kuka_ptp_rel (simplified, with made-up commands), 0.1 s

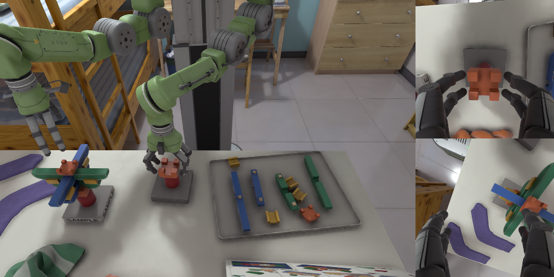R joints 35 -7 87 33 119 150 61, 448 -456 226, 0 1 -100, 92 39 0, 126, tips 18 -74 147, 18 74 147, -18 74 147, -18 -74 147. L joints -39 20 47 29 141 118 80, 499 -143 107, 0 -1 -100, 17 99 -1, 67, tips 18 41 146, 18 -42 146, -18 -42 146, -18 41 146. Torso joints 724. Base. Camera 1000 -45 688, -73 3 -69, 6 100 -3

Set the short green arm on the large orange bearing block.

L: PTP_REL {A1 0.03, A2 -0.47, A3 1.83, A4 -0.06, A5 -1.10, A6 1.94, A7 -1.11}
L: GRIP(66.6)
L: SET_thumb({thumb_x 0.0, thumb_y -0.7, thumb_z 1.0})
L: SET_ring({ring_x 0.0, ring_y -0.1, ring_z 1.0})
